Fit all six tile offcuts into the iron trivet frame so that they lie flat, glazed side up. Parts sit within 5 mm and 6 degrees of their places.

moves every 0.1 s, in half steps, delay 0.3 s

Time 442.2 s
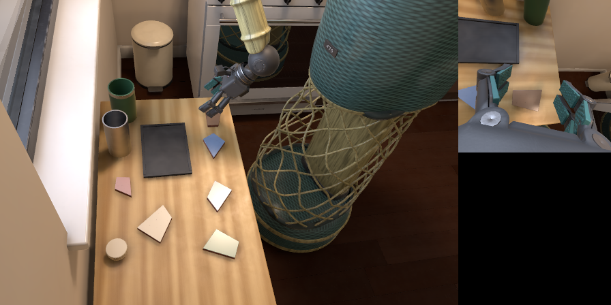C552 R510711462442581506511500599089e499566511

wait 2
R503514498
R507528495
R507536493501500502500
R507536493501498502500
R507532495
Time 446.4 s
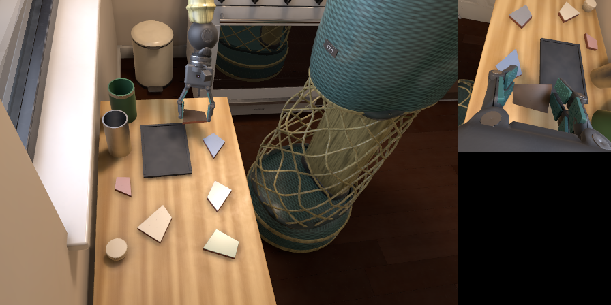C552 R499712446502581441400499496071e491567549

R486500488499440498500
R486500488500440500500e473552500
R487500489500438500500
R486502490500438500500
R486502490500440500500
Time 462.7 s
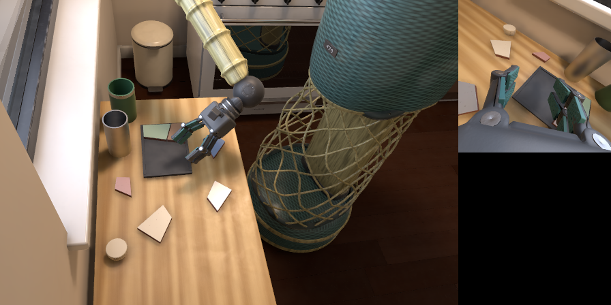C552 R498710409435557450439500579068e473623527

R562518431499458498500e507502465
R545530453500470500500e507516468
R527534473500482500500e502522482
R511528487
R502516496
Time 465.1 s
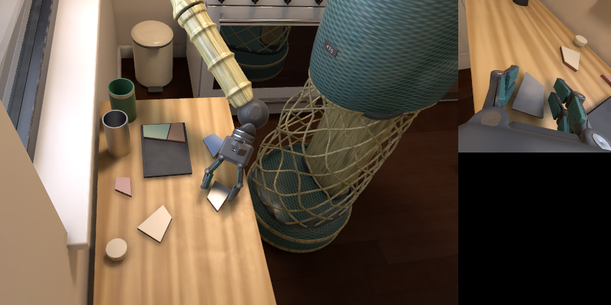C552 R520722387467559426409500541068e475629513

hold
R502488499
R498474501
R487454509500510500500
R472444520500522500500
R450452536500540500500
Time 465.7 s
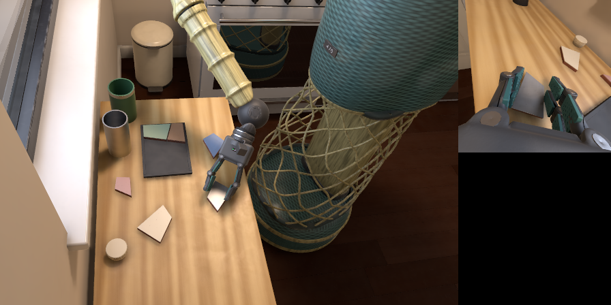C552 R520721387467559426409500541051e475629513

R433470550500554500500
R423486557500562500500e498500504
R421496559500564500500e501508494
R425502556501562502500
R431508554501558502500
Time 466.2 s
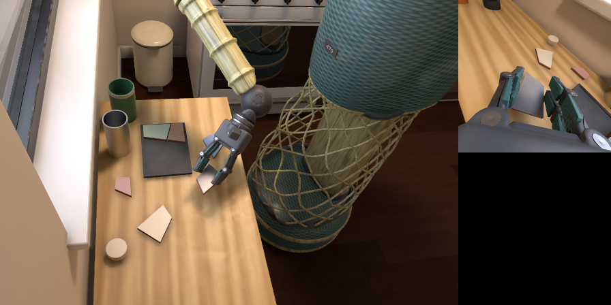C552 R510710394449559438423501564051e475622517

R444518542501546502500
R462528530501532502500
R480528514501518502500
R495520503
R500510500
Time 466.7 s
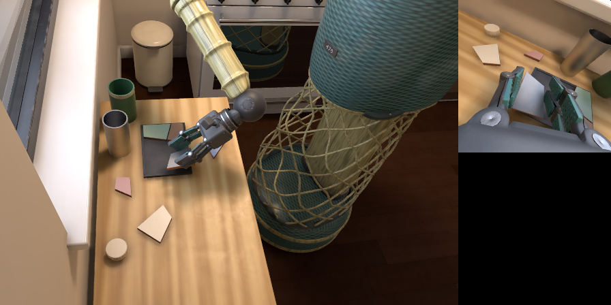C552 R491711408425560471465501594051e474626517

hold
R502502499
hold
hold
hold
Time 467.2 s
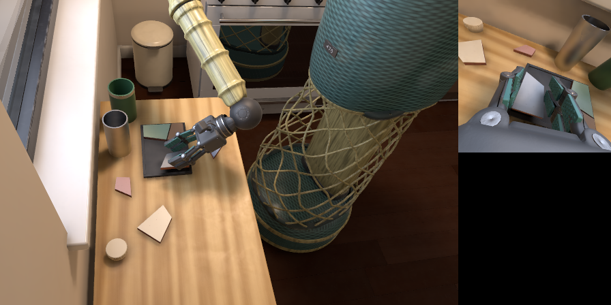C552 R488716410423559478472500596051e474630515

hold
R500502500
R500506500500502500500
R500510500
R500510500
R500510500
R500508500
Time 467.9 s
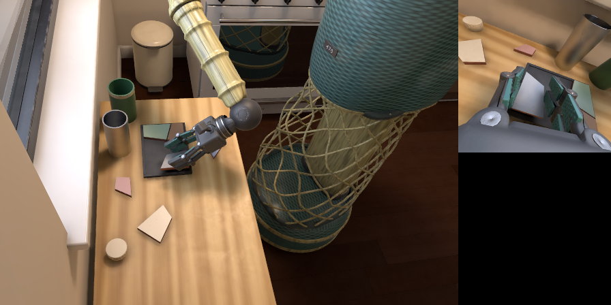C552 R488717410423559478473500596051e474630515

R500508500
R500508500
R504508499
R508504497
R507502495
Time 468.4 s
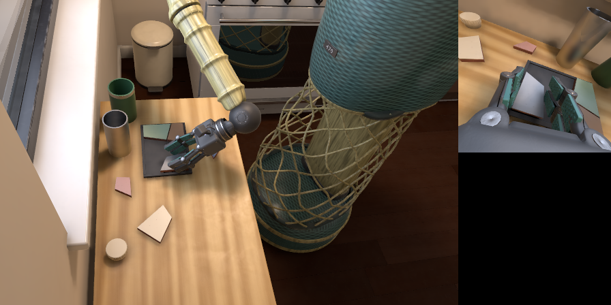C552 R488719410422559478473500596051e475632514

hold
R500500500500500500500
hold
hold
hold
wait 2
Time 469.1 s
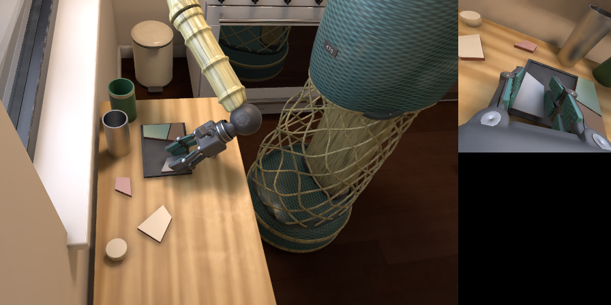C552 R489720410422559478473500596051e475633513

R500502500500500500510
R500502500500500500508
hold
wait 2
R502492499
R502480499
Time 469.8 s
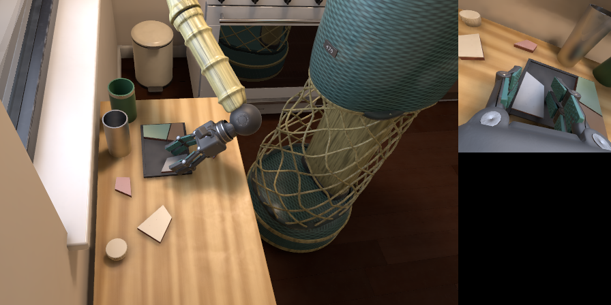C552 R489720410422559478473500596059e475633513

R495464496500508497500
R485452493501518494500
R472458485502532489500
R462476481501548484500
R457490477500556480500
R454498477499558481500e517502448
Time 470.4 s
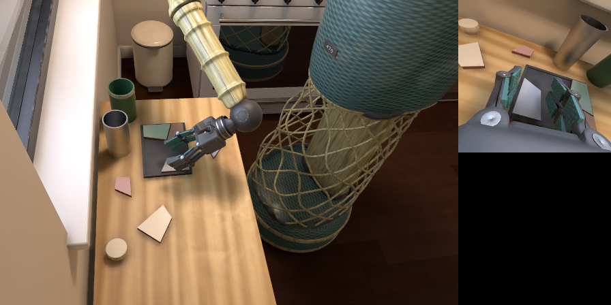C552 R487713409422561483479501598059e475630513

R453500479497560482500e520482446
R456498480494560485500e522478448
R457498481491558484500e522470452
R457500481488558484500e518486460
R457500481487558485500
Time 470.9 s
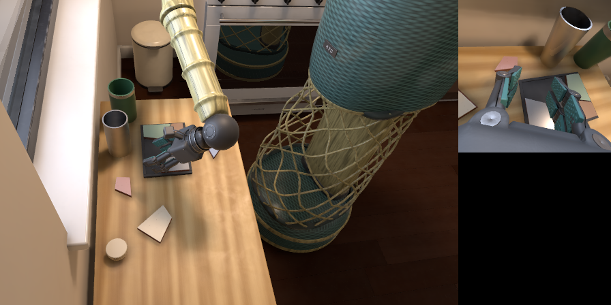C552 R475710403435573520530500595059e479631502

R458502483486558488500
R460504485486556488500e510518476
R461502483483556490500e509506479
R464502484483556493500e507512485
R467512484484554494500
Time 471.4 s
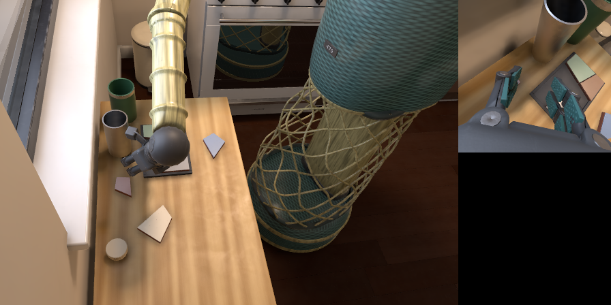C552 R464711398465584541576500565059e483632492

R473524487486542498500
R481536491490528500500
R492534496494516499500
R498524497
R500512500
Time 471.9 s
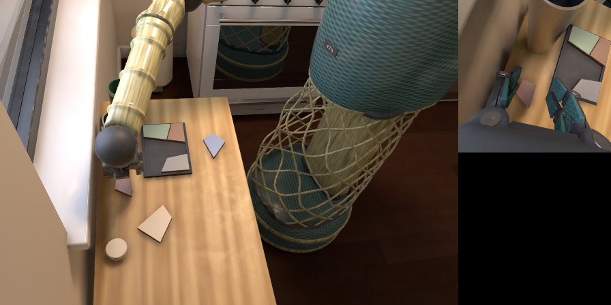C552 R454713394492592539598500521059e485637487

R501506502
hold
hold
hold
hold
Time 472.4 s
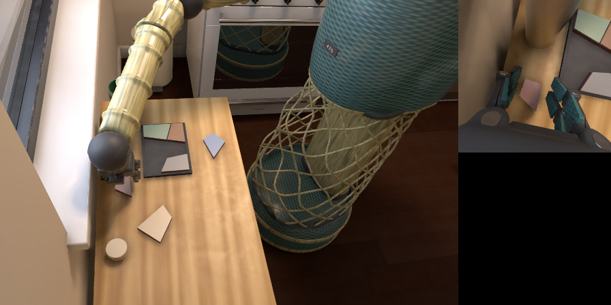C552 R453719393495593537599500513059e485641486

hold
R500506500
R499514498500500503500
R499518498
R500514500
R500510500
hold
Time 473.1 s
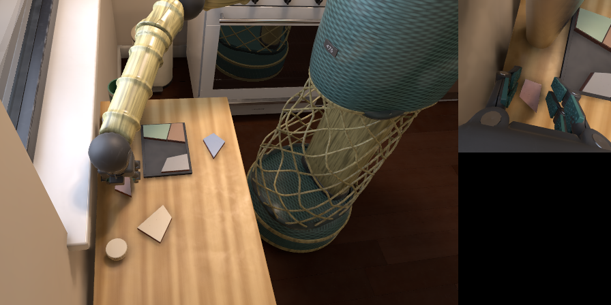C552 R453721393495593537599500514059e485642486

R502502499
R502500499500500500471
hold
hold
hold
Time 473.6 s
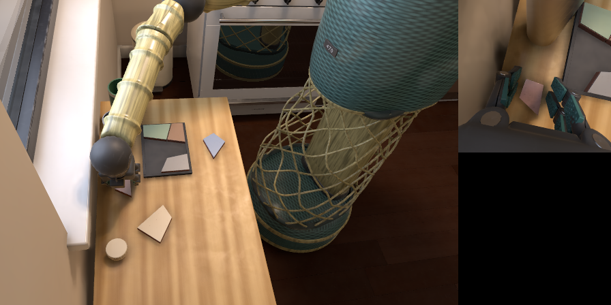C552 R453723393494593537599501514059e486643486

hold
hold
R501488502
R501474502
R502454503500492500500
R505444507499480498500
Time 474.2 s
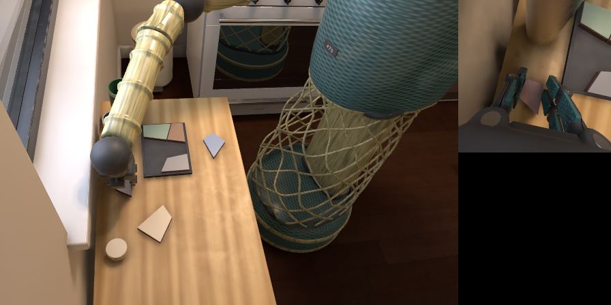C552 R453723393494593537599501514040e486643486

R511452512499464498500
R516470516500450500500
R517486517502444499500
R517494517502442499500
R517498517500442500500e482484547
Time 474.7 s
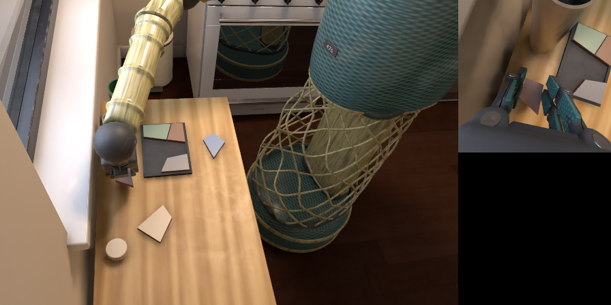C552 R454712394489593535596501529040e483635491

R518498514499442498500e482490547
R519500513500442497500
R519500513500442500500
R522500514500440500500
R522498514499440498500
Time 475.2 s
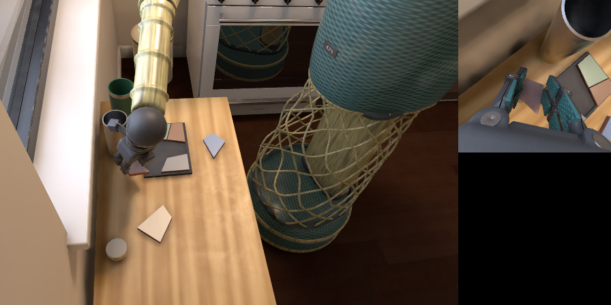C552 R459711399472593524567501574040e478629503

R522500514500442497500
R524502513500442497500
R524502513499444498500
R523504511500448500500
R519516509500460500500
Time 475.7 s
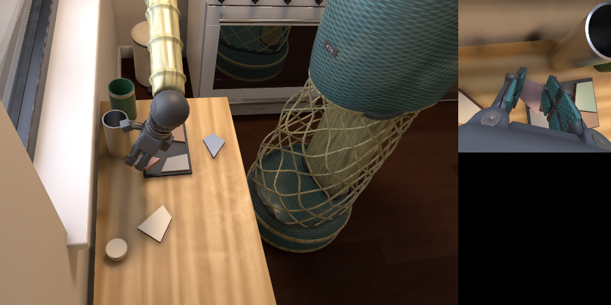C552 R464711403463593505517501599040e475625515

R513528505499474498500
R506528501499486498500
R500518500e498514501
R501510502e498514501
hold
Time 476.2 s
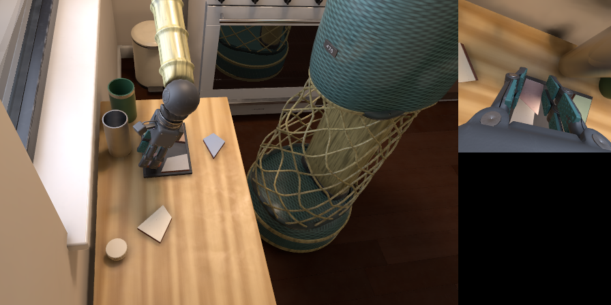C552 R470714405464593490475501597040e473625525

R500500500
hold
hold
hold
hold
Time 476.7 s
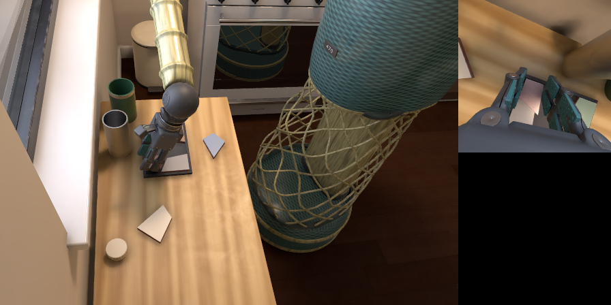C552 R470717405465593489473501596040e472627526

R502502499
R502506499
R503508500
R503508500
R502508499
R500510500
R500510500
R500508500
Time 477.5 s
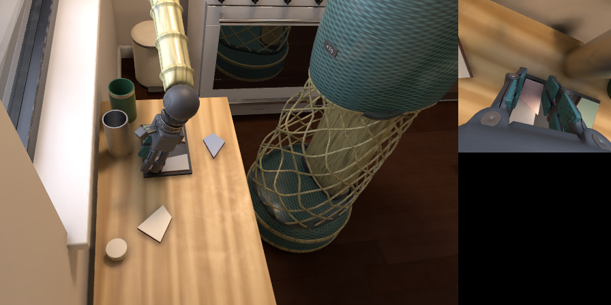C552 R470719405465593489473501596040e472628525

R500506497
R498504494
R497502492
R498502494
hold
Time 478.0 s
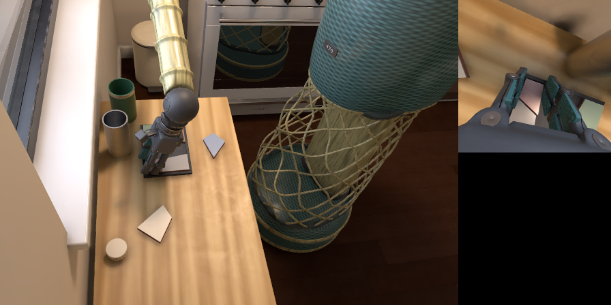C552 R470721405465593489473501596040e472629525

hold
R500500500500500500500
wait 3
R500500500500500500510
R500500500500500500509
hold
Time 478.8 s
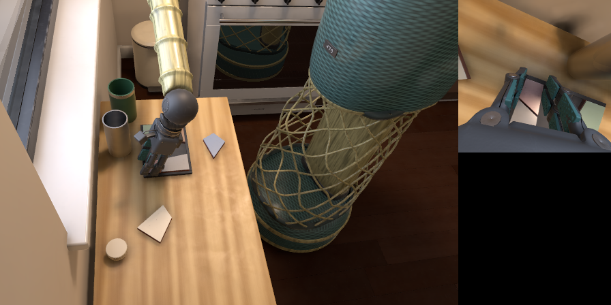C552 R470721404465593489473501596040e472629524

R502500499
R502498499
R500488497
R500474493500498503505
R505460477499490506500
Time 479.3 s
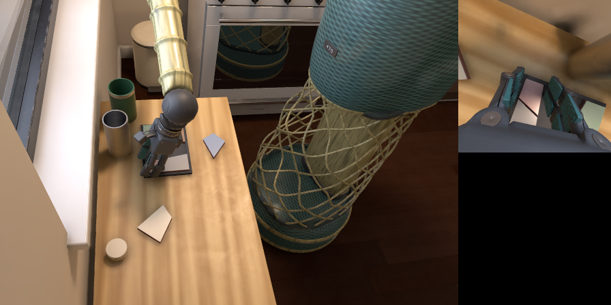C552 R470721404465593489473501596049e472629524

R511454453497478510513
R516464420494464516500
R519480396491454521511
R523490385488448521500
R523496388485446520500
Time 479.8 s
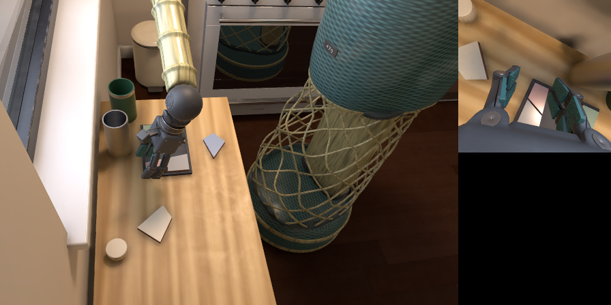C552 R471713397462591483462501593066e473625521

R522502393484448519500e509526461
R520510404483454514500
R517526427485466510500
R509534454489478508500
R505530479492488503500
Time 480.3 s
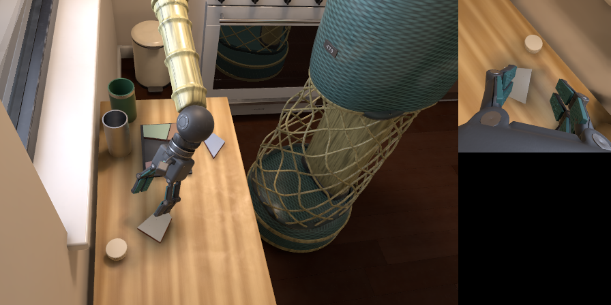C552 R477711368460580454424500565076e477626507

R501520494
R498510501
R501506502500500500500
hold
hold
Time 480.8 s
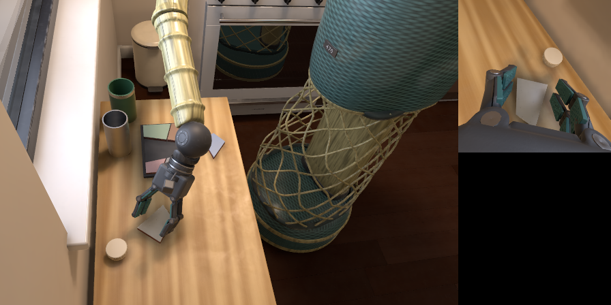C552 R479718359464575444416500554076e478633503

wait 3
R501506502
R501514504502500499500
R501516504
R501514502
R502510499
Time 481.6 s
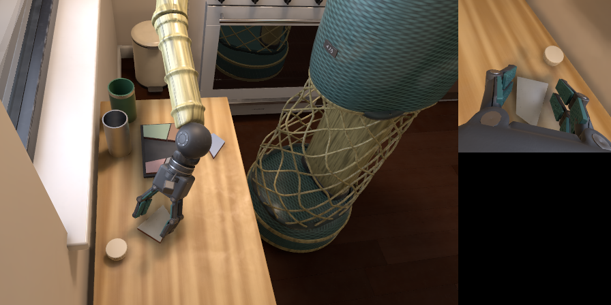C552 R479719359465575444416500554075e478634503

R500506500
hold
hold
R502498499500500500472
hold
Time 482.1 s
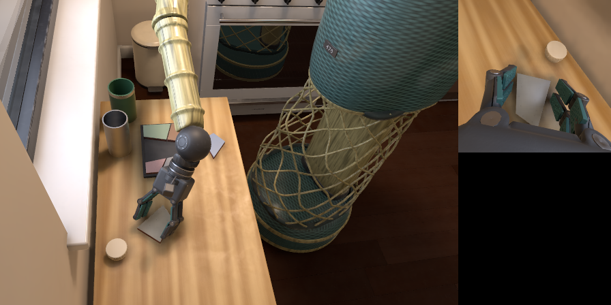C552 R479722360465575445416500554076e478636503

hold
hold
hold
R500500500
hold
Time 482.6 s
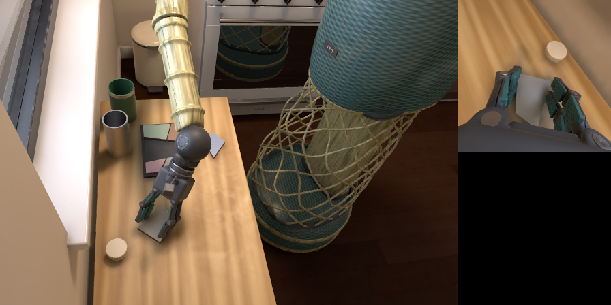C552 R479722360465575445416500554059e478636503

hold
R500488500
R500474503
R498456518500492500500
R498446538500482500500
R491452573500470500500
R488470600500458497500
R487484613500452497500
